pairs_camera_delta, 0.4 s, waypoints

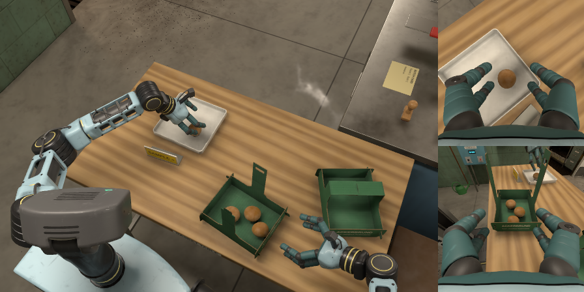R 201 233 1014, -73 -23 65, 59 -70 41, 79, tips 18 -48 131, 19 48 131, -19 48 131, -19 -48 132. L -83 -87 1311, 53 26 80, 40 76 -51, 59, tips 19 38 131, 19 -38 131, -19 -38 131, -19 38 131. Base. Camera 1159, -3 -53 -85

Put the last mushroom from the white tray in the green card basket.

R: position x=+0 y=+0 z=+0 grip=+1 thumb thumb_x=+0 thumb_y=+1 thumb_z=+0 index index_x=+0 index_y=+0 index_z=-1 middle middle_x=+0 middle_y=+1 middle_z=-1 ring ring_x=+0 ring_y=+0 ring_z=+0 | L: position x=+9 y=+16 z=+54 rotation rx=+0.4 ry=-1.7 rz=-1.4 grip=+1 thumb thumb_x=+0 thumb_y=+0 thumb_z=+0 index index_x=+0 index_y=+0 index_z=+0 middle middle_x=+0 middle_y=+0 middle_z=+0 ring ring_x=+0 ring_y=+0 ring_z=+0 | base forward=+0 left=+0 turn_left=+0.0
